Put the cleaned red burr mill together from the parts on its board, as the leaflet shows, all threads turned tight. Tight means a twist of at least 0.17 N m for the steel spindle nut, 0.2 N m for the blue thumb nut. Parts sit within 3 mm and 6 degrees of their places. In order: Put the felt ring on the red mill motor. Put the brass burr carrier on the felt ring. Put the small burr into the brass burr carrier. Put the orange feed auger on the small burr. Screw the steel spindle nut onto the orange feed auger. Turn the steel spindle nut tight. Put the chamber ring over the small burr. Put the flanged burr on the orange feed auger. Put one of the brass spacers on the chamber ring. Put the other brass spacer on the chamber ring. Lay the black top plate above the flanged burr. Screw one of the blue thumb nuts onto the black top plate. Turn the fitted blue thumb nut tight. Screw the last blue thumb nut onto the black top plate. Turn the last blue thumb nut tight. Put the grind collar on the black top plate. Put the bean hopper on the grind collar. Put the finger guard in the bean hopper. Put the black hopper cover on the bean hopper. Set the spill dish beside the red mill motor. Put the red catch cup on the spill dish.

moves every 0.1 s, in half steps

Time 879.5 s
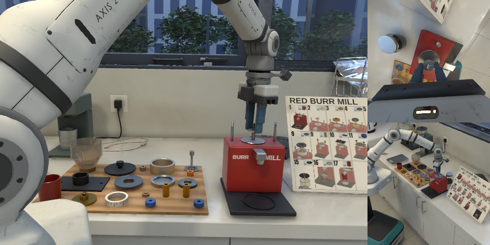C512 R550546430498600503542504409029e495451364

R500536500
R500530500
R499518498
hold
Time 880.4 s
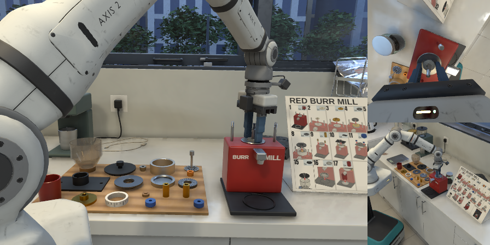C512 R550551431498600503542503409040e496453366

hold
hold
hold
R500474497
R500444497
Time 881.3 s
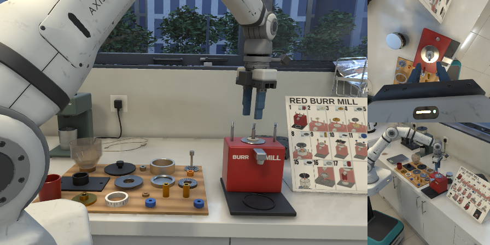C512 R546534430498600503541504409035e490446361

R399488479
R394502480497500500500
R394516480
R397526480
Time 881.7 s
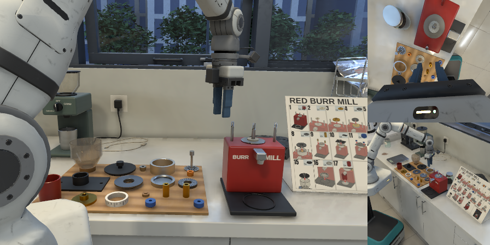C512 R523534425499600502542502409033e477437354

R399534479
R403542480
R405548481
R407552482
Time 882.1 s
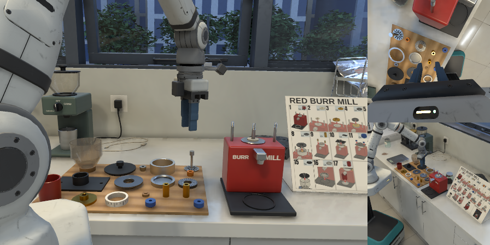C512 R502543421499600502542502409033e468433351

R407554480
R408554481498500501500
R407552482
R405552481500500500500
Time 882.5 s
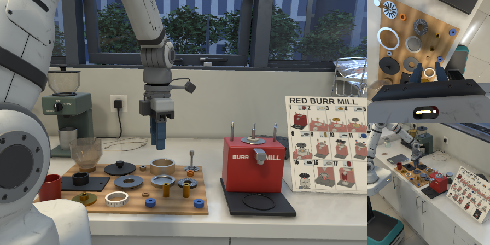C512 R482555417499600501542501409033e462432352

R404550479
R404548479500500500500
R403546480
R403544480498500501500
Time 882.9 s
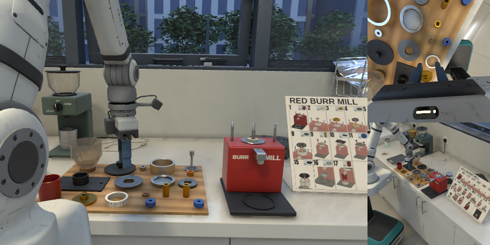C512 R461565413500600501541501409033e454433356

R400540480
R403538480
R419532482
R442522488498500501500
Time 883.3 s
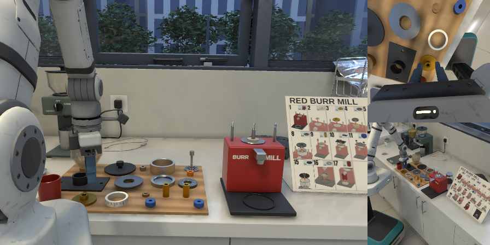C512 R441574408500600501541500409033e445436361

R468510495
hold
hold
hold
